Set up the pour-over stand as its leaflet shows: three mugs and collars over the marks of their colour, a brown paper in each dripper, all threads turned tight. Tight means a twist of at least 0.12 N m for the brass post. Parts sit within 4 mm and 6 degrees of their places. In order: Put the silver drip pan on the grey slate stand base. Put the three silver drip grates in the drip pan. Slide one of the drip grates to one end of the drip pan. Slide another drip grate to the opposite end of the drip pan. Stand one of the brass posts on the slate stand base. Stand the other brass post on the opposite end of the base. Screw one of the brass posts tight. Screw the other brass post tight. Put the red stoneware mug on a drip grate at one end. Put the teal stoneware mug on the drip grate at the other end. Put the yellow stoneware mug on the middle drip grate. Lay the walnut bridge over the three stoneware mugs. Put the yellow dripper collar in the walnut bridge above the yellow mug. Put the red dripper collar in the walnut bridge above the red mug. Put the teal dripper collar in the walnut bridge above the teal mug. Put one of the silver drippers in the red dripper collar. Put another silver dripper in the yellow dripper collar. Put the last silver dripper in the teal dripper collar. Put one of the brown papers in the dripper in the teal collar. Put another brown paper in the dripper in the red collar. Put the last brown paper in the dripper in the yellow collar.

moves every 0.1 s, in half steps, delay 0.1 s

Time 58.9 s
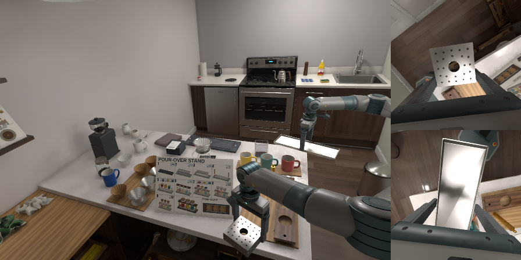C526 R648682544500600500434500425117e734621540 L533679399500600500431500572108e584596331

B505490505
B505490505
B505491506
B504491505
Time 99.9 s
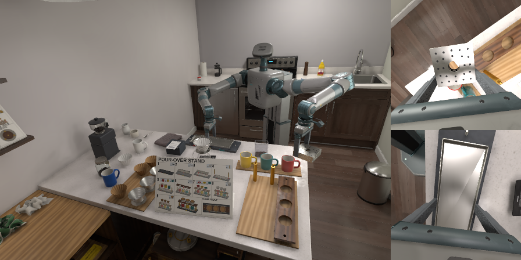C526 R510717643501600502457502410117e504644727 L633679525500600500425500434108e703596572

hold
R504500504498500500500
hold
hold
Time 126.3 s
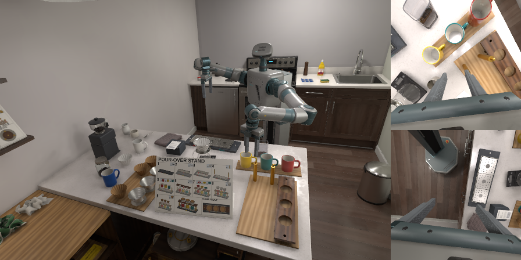C526 R511638698500600500457500410128e501590781 L566680528500600501568501426056e646632551

L508522476e498500500
L505520492
hold
hold
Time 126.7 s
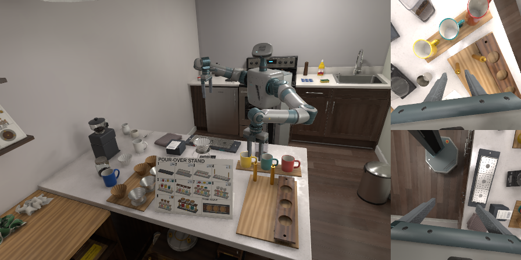C526 R511638698500600500457500410128e501590781 L567684523500600501572501431056e647632551

hold
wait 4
L502496506
hold
hold
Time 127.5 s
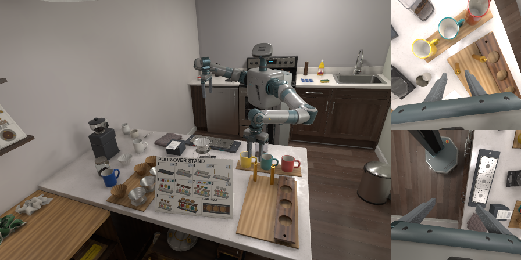C526 R511638698500600500457500410128e501590781 L568684523500600500572500431056e647632551

hold
hold
L502502496
L505512492
L505538492
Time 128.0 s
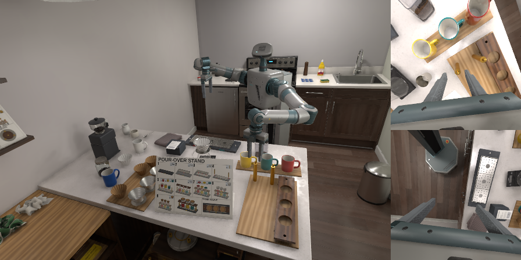C526 R511638698500600500457500410128e501590781 L568684522500600501572501431056e647632551

R502498504 L504566496
L502590500
L502600502
L502588502
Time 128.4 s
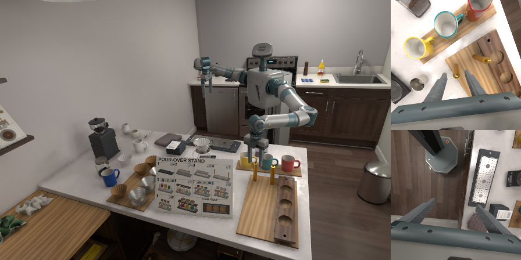C526 R511638698500600500457500410128e501590781 L568697522500600501572500431056e648636551

L502566504
L502538504
L502520504
R502500504
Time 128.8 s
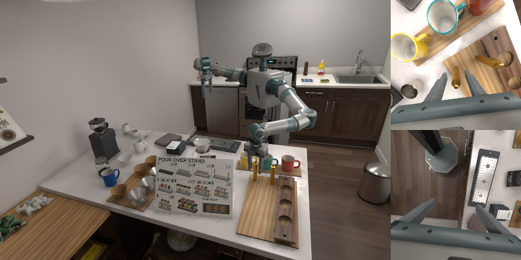C526 R511638698500600500457500410128e501590781 L568706522500600501572500431056e648639551

L502502502
hold
L502498502498500500460
L502498502498500500460
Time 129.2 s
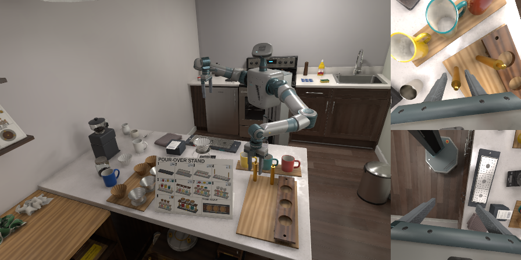C526 R511638698500600500457500410128e501590781 L568706522500600500572500431024e648639551

L502496504500500500462
hold
L500492504
L500464502
L498434506
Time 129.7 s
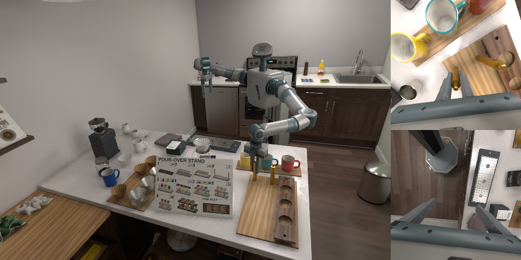C526 R511639698500600500457500410128e501590781 L568706522500600501572500431021e648639551

L486412525
L471410550
L448434583500498500500e456488499
L433462604500496498500e446500502
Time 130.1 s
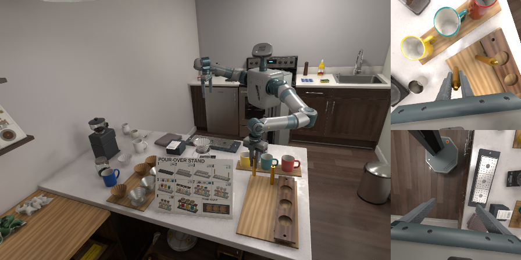C526 R511638698500600500457500410128e501590781 L566694526500600500572500431021e646636551

L422484619e434504504
L419494625500494500500
L417496627
L417496629500494500500
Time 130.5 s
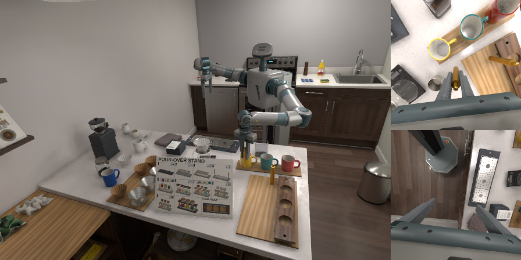C526 R511639698500600500457500410128e501590781 L552692546500600500574500433021e636637552

L419498629
L417498629500496500500
L417498627502496500500
L417496627502494502500
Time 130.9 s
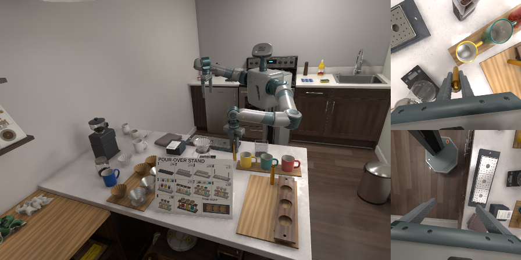C526 R511638698500600500457500410128e501590781 L540692563501600500576499435021e621640555

L419496627e393508535
L419496629500496502500
L417498629500496500500
L417498629500496500500e386498552
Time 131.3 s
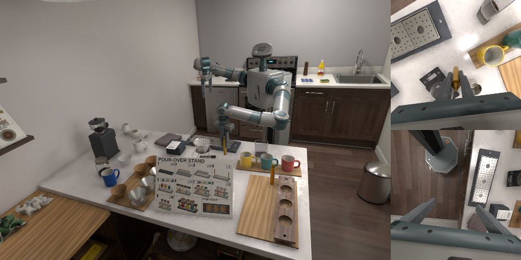C526 R511638698500600500457500410128e501589781 L526692585500600500578500437021e605641560

L417498627500494500500e390488555
L417496627e394484559
L419498627500494502500e393492567
L419496627e391496577
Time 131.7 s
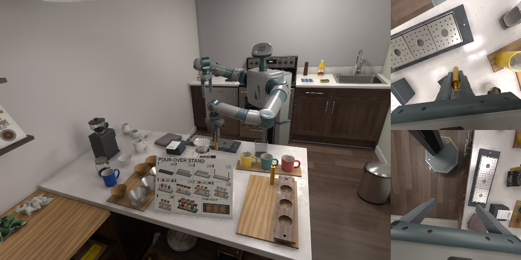C526 R511639698500600500457500410128e501589781 L514692602501600500579500439021e588640569

L419498627500496502500e394502583
R502498502 L419498625500496502500e396498589
L422498619500496502500
L430498610500496500500
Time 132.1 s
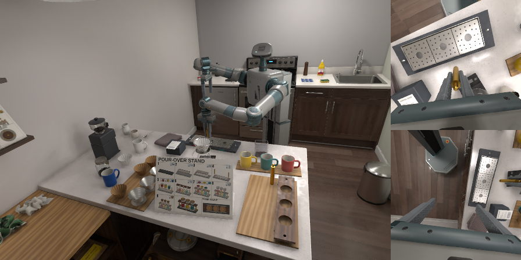C526 R511639699500600500457500410128e501589781 L499692624500600500581500441021e572639583

L446502587500496500500
L464506562
L480508535
L493510516
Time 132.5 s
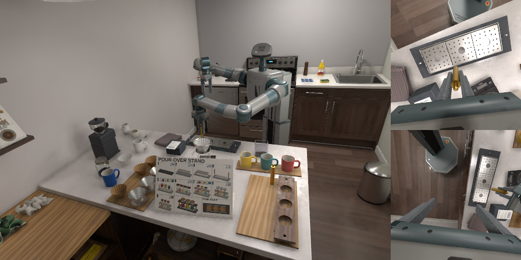C526 R511639699500600500457500410128e501589781 L492693635501600500582499442021e563639592

hold
hold
hold
L502498500
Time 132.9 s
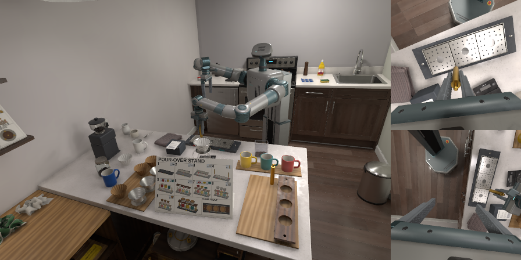C526 R511638699500600500457500410128e501589781 L491695637501600500582500442021e563640593

hold
hold
hold
hold
L504496498
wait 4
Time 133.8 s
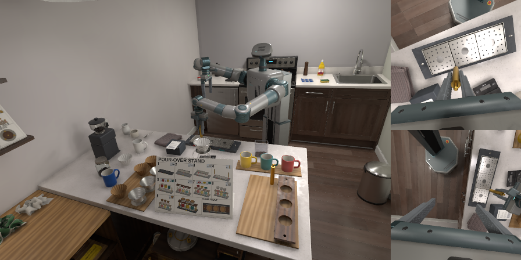C526 R511638699500600500457500410128e501589781 L491695636501600500582500442021e563640593

L487498517
L469500538
L448502563
L434504580
L426504591
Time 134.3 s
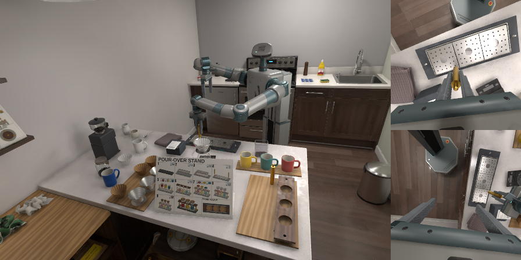C526 R511638699500600500457500410128e501589781 L486695642501600500582499442021e557640601

L424504593e438486616
L426504591e442480620
L430502585
L443500568500500504500
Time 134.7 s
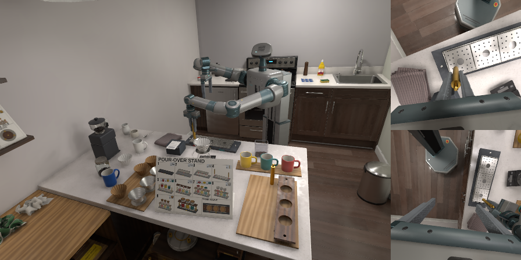C526 R511639699500600500457500410128e501589781 L474697656502600500582499442021e547637620

L458500551
L476512528
L491522513
L500526502
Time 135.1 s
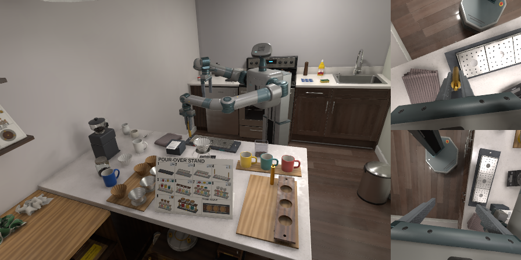C526 R511638699500600500457500410128e501589781 L466698665500600500582500442021e544637629

L502524498
L502518498
L504510500
L504506500
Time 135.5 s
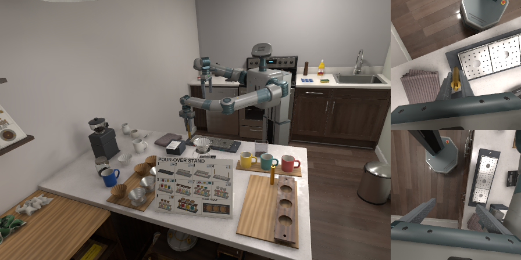C526 R511638699500600500457500410128e501589781 L466702665500600500582500443021e544639630

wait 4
L504496498
hold
hold
hold
L504498498500500500523
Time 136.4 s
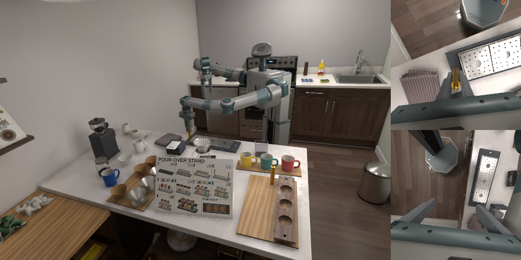C526 R511639699500600500457500410128e501590781 L466702665500600500582500442021e544639630

hold
hold
hold
L504486500
L504456500
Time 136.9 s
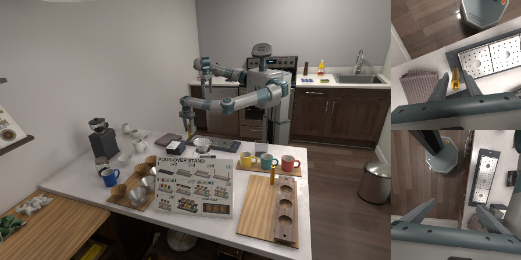C526 R511638699500600500457500410128e501589781 L466702665500600500582500443044e544639630

L504420500
L504384500
L511368493
L524370476
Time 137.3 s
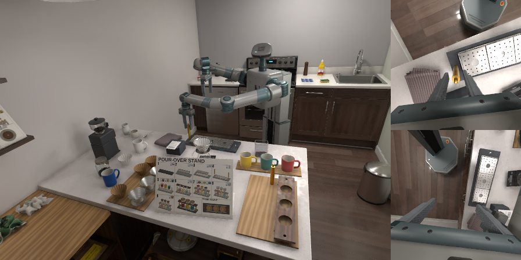C526 R511639699500600500457500410128e501589781 L466690665500600500582500443044e544631629

L546390449e520446439
L568426420500502500500e537466398
L585456398e553472369
L596478384500504498500e568478360
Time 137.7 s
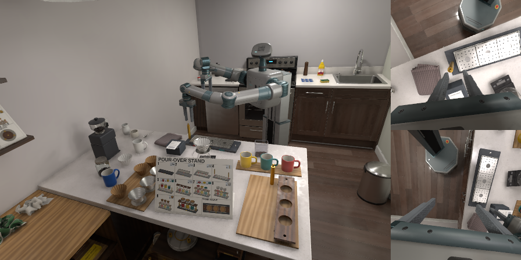C526 R511639699500600500457500410128e501590781 L472674657499600500582500442044e548625616

L600484381500504498503e575472363
L602490383e581482371
L602490383502504498500e586492380
L602490383e592498386
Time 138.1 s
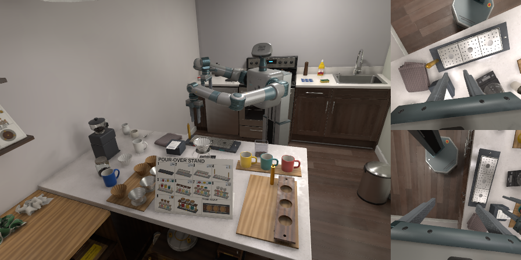C526 R511638699500600500457500410128e501589781 L489671636499600499580501440047e561621593

L600492383502504498500e595496394
L600490381e601492401
L600494383500504498500e602496409
L600496383e604500417
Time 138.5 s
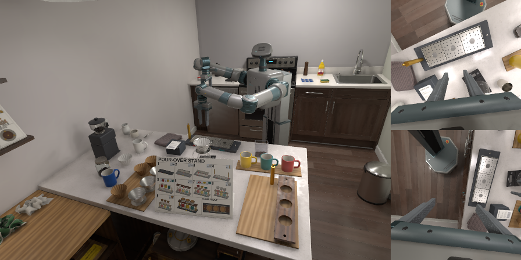C526 R511638699500600500457500410128e501590781 L502670620499600500579501439047e578620576

L600496385500504498503
L600498383
L598498382500504498500
L598502384
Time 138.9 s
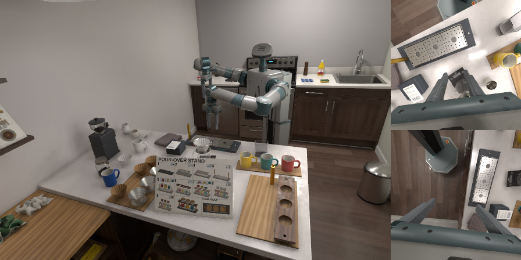C526 R511638699500600500457500410128e501590781 L519670599499600500578501437050e596621564

L598504384500504498500
L598506386
L598508384498504498500e611506461
L598510384e610502467
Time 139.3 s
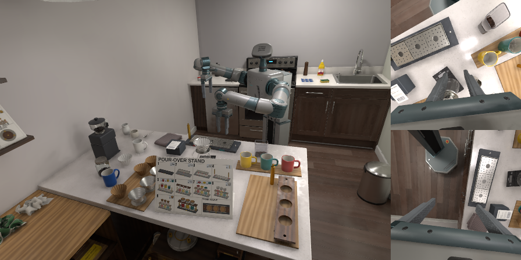C526 R511638698500600500457500410128e501590781 L533671583500600501577501436050e614623556

L598510384498504500503
L598512386
L598514386500504500500
L598516386
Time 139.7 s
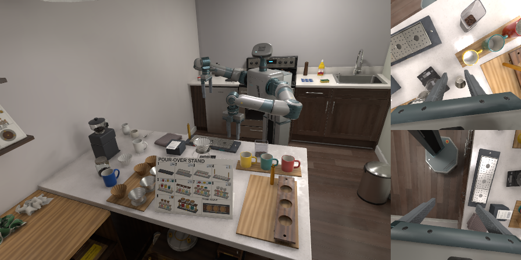C526 R511638698500600500457500410128e501590781 L548673564500600500576501435053e633624552

L596520386
L596522388498502498500
L596522388498504500500
L598520386498504500500
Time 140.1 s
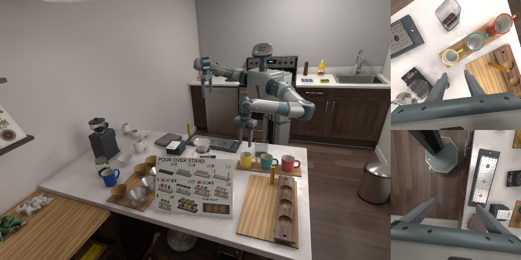C526 R511638698500600500457500410128e501590781 L564677543500600501574501433053e648626551

L598520386498504500503
L596520386
L594522390498504500500
L587520398e544498503
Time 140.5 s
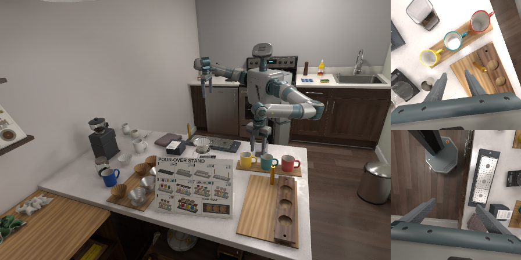C526 R511638698500600500457500410128e501590781 L579681525500600501573501432056e659627551

L574516415e532498502
L556510438e518498501
L537506460e508500499
L521502479e500500498
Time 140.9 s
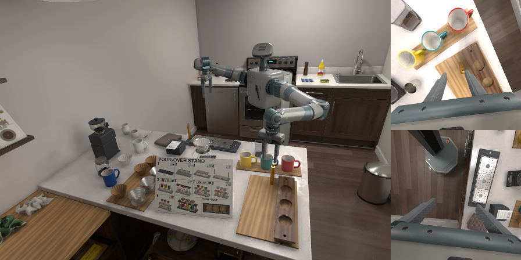C526 R511638698500600500457500410128e501590781 L589683514500600501572501431056e664626552

L511500489e496500498
L506498494e494500498
L506496496e494500500
Le494500500
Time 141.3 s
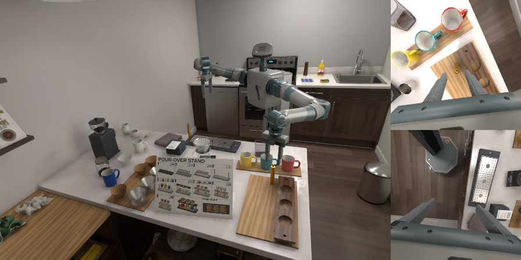C526 R511638698500600500457500410128e501590781 L590684511500600500572500431056e665626552

hold
hold
hold
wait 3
L500498506
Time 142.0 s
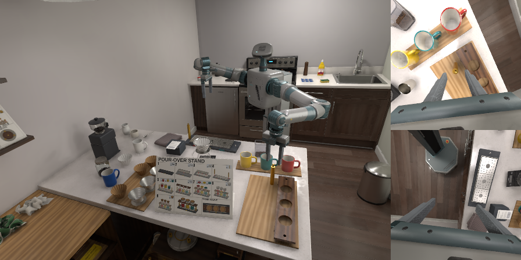C526 R511638698500600500457500410128e501590781 L591684511500600500572500431056e665626552

L500496506500502500500
L500496506
hold
L500496504500500500500
hold
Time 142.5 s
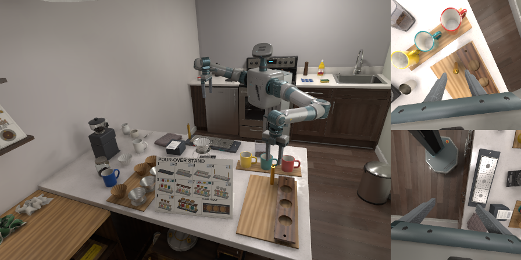C526 R511638698500600500457500410128e501590781 L591684511500600500572500431056e665626552

hold
L500530504
L500564502
L502598502
L502610502
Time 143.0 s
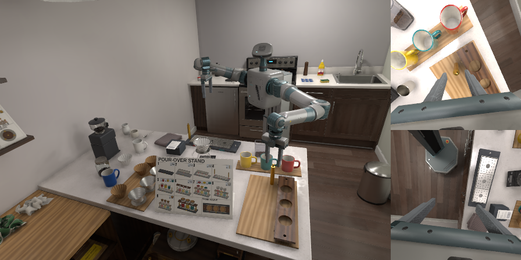C526 R511638698500600500457500410128e501590781 L590691511500600500572500431056e665628552

L502596502
L502570504
L502542504
L502522504
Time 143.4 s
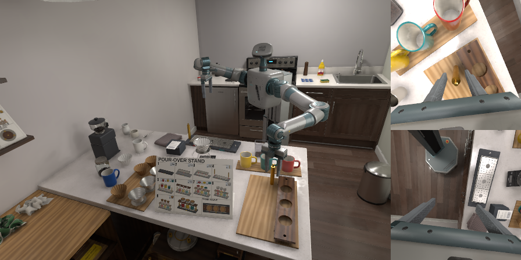C526 R511638698500600500457500410128e501590781 L590705511500600500572500431056e665630552

hold
L502502502
hold
L502498502500500500460
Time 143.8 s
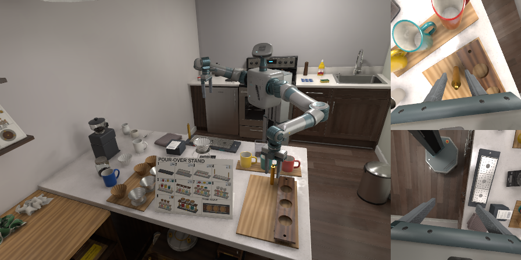C526 R511638698500600500457500410128e501590781 L590706511500600500572500431056e665631552

L502498502500500500460
L502498504500500500460
L500498504500500500490
L500498504500500500490
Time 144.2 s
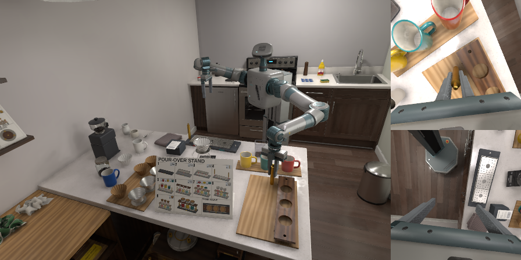C526 R511638698500600500457500410128e501590781 L590706511500600500572500431021e665631552

L500498504500500500490
L500492504
L500466504
L500434504
L499398512
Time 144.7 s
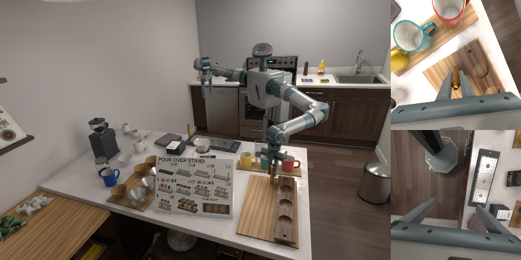C526 R511638698500600500457500410128e501590781 L590701511500600500572500431021e665630552

L494380530
L484390563500502500500
L472414592500504500500
Re498504496 L464442618500506500500e494486500
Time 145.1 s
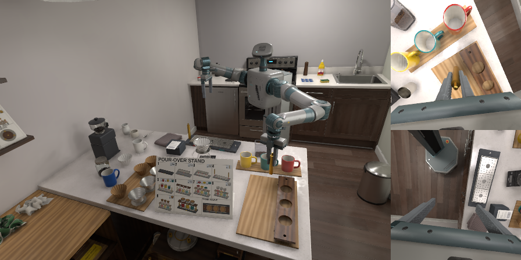C526 R511638698500600500457500410128e501590781 L588687518500600500572500430021e666627552

L459462632
L458470640502506500500
L458476642502506500500
L458480642502506500500
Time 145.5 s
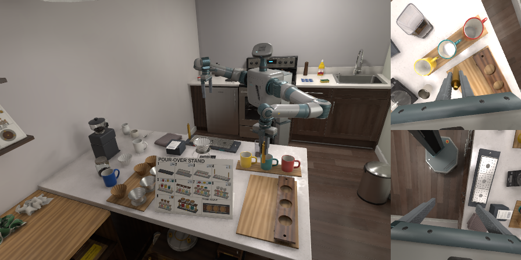C526 R511638698500600500457500410128e501590781 L581681539500600499569500428021e665626552

L458484644502506500500
L456490643502506500500
L456496643502506500500e434498492
L456502643502506500500e426500491
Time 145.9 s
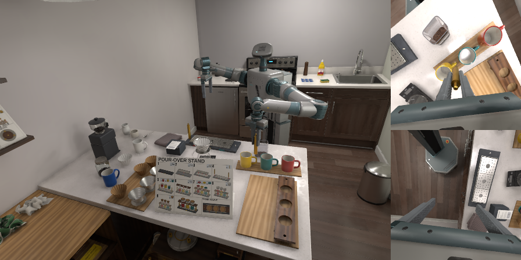C526 R511638698500600500457500410128e501590781 L574680563500600499567500426021e658626551

L456506643502506500500e418500494
L456512643502506500500e412504496
L456518643502506500500e400508501
L458522642502506500500e393510505
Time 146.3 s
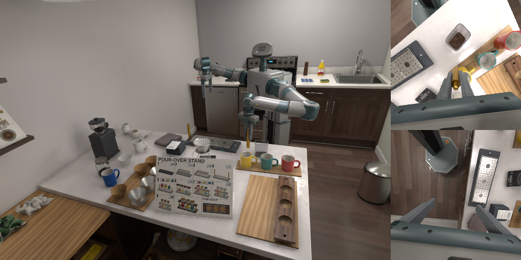C526 R511638698500600500457500410128e501590781 L567682582500600499565500424021e646626551

L458526642e385512510
L458528640502506500500e379514516
L459530638
L461530634502506500500
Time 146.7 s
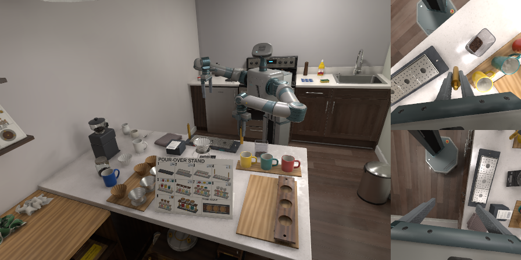C526 R511639698500600500457500410128e501590781 L560687606500600500562500422021e628628552

L464530624
L473530596500504500500
L484532565
L492526534
